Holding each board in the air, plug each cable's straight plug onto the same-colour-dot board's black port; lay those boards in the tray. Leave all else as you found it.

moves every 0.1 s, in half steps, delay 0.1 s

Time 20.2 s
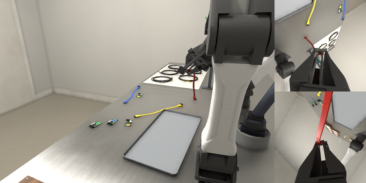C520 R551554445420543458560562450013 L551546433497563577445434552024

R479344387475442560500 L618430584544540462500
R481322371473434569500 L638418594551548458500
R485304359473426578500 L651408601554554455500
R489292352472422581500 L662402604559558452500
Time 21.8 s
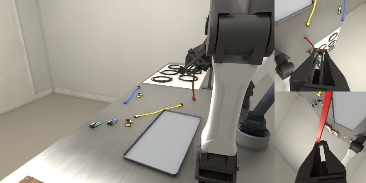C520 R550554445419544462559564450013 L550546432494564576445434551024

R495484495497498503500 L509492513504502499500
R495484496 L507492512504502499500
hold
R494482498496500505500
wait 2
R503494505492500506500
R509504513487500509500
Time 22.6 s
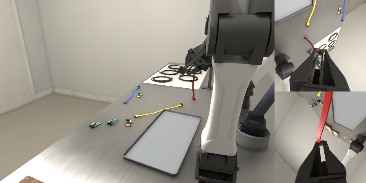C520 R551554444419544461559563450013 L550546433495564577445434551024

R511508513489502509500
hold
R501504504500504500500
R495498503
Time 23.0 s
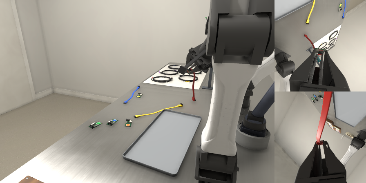C520 R552554445418537458556563447013 L551545434497563578445434551024

R494494500
R492490500
hold
hold
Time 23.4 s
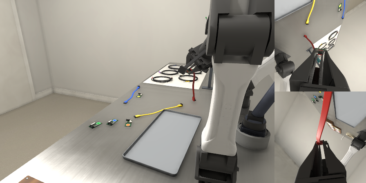C520 R551554445418539458557563447013 L551545433496563578445434551024

hold
R501490511503504503500
R507490519506506502500
R508500515505506497500
R508508508
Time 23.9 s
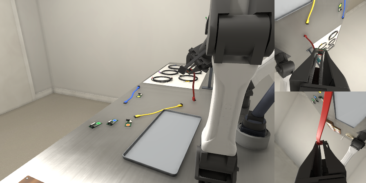C520 R552554446417539459556564448013 L551545434497563578445434551024

R503504505501504498500
R498498506
R498496501
R498494501
R498492501 L497500503500498500500
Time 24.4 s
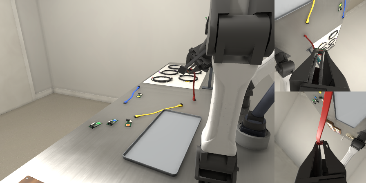C520 R552554445418539459557564448013 L551545434497563578445434551024

hold
hold
R504492507502504501500
R511492513
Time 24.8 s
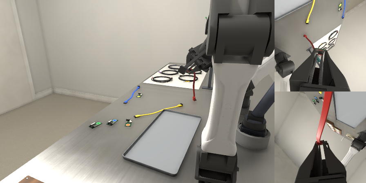C520 R552554445417539460556564447013 L551545434497563578445434551024

R511504513501506496500
R509510511
R504506507501506496500
R501500504
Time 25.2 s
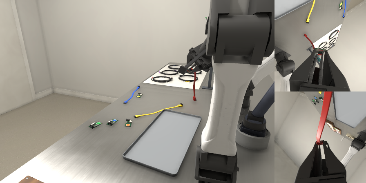C520 R552553446417539460555564447013 L552545434498562578445434551024

R499498504501506498500
R497496503
hold
hold
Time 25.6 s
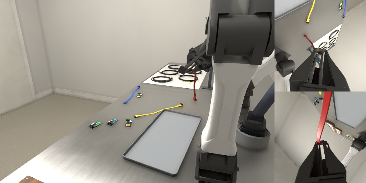C520 R552554445417540461556563446013 L552545434498563578445434551024

hold
R506492510502502499500
R512494516503500497500
R515510514502502492500
R511520511
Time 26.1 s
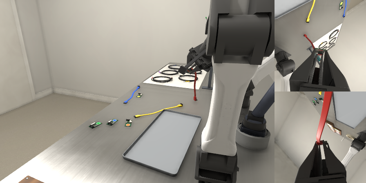C520 R553553446417540461556564447013 L552545434498562578445434551024

R506514508
R499504504501506496500
R495502503
R495498503
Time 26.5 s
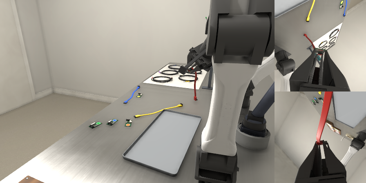C520 R553553446418540460557564447013 L552545434499562579445434551024

hold
R497496503
hold
hold
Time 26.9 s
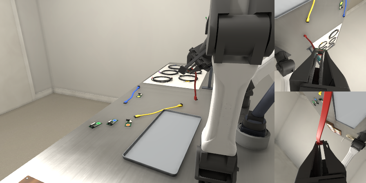C520 R553554446418541461557563447013 L552545434498562578445434551024

R505496512501502498500
R512498516499502496500
R515510514500502492500
R515522512501506490500
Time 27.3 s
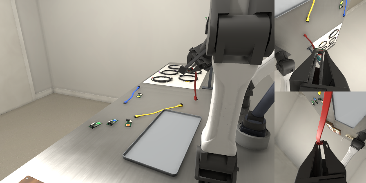C520 R553553446418541460557563447013 L552545434499562579445434551024

R509514511502508492500
R504504507502506494500
R500504506
R501500504503506497500
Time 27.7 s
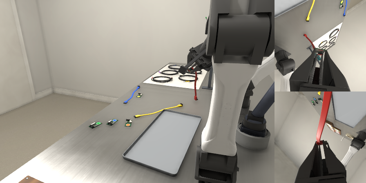C520 R553553446418541460558562447013 L552545434499562579445434551024

hold
hold
R509498513503510497500
R518500519505514495500
